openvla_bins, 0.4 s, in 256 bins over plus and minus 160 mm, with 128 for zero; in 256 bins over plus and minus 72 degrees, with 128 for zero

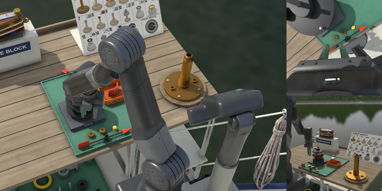R -207 72 1822, -7 65 76, 99 10 0, 33. Base. Camera 1580, 6 -65 -76

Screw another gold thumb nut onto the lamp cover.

128 167 168 131 98 93 78 128 128 128
